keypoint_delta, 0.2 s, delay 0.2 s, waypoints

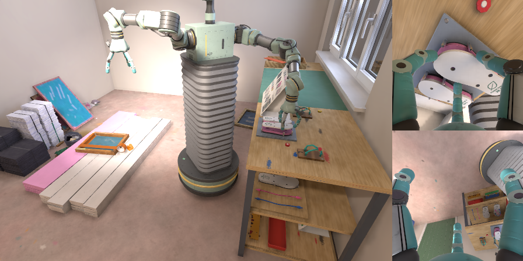R -393 318 1187, 0 100 0, 91 0 41, 142, tips 0 -82 147, 71 41 147, -71 41 147. L 493 637 1099, 0 100 0, -67 0 -74, 74, tips 0 43 147, 39 -23 146, -40 -23 146. Base. Camera 709, -1 52 86, 100 3 0

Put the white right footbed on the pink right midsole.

R500500500 L498500503521502510503498486t500498500i497501500m502500500 B500500500
